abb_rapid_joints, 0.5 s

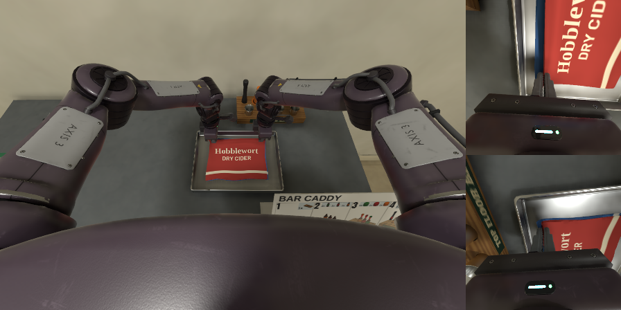R joints 81 10 -126 54 -54 12 52, 569 -124 35, 1 0 -100, -100 0 -1, 2. L joints 81 5 -127 53 -54 13 55, 562 84 36, 0 0 -100, -100 1 0, 2. Torso joints 837. Base. Head 0 62. Camera 123 0 729, 46 0 -89, 0 -100 0
T_ROB_R: MoveAbsJ [80.9,9.6,-125.5,54.4,-53.6,12.1,52.1], vmax, fine, tool0;
T_ROB_R: g_MoveTo 2.5;
T_ROB_L: MoveAbsJ [81.0,4.6,-126.6,53.2,-53.6,13.4,55.5], vmax, fine, tool0;
T_ROB_L: g_MoveTo 2.4;
Set_torso [837.4];
Set_base [0.0,0.0,0.0];
Set_head [0.1,62.0];

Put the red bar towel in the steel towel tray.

T_ROB_R: MoveAbsJ [80.9,9.6,-125.6,54.4,-53.7,12.1,52.1], vmax, fine, tool0;
T_ROB_R: g_MoveTo 25.5;
T_ROB_L: MoveAbsJ [81.0,4.6,-126.6,53.2,-53.7,13.4,55.4], vmax, fine, tool0;
T_ROB_L: g_MoveTo 26.4;
Set_base [0.0,-0.1,0.0];
Set_head [0.3,62.0];
